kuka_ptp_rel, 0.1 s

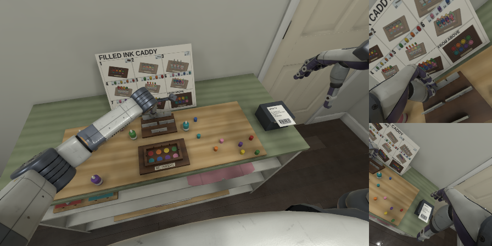R joints 45 119 -40 129 97 -50 24, 386 -432 1146, 0 0 -100, 100 0 0, 96, tips 15 -12 123, 21 106 124, 4 106 125, -13 107 122, -28 104 102. L joints 53 13 -67 76 20 -72 60, 644 17 854, 0 0 -100, -100 -1 0, 0, tips 15 -39 124, 24 -53 126, 6 -53 126, -10 -40 61, -21 -40 55. Torso joints 745. Base. Camera 123 -16 1448, 59 -13 -80, -22 -98 0

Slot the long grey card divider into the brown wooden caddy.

L: PTP_REL {A1 0.08, A2 -0.04, A3 0.08, A4 0.16, A5 0.04, A6 -0.26, A7 -0.02}
L: SET_ring({ring_x 0.0, ring_y 0.0, ring_z -0.9})
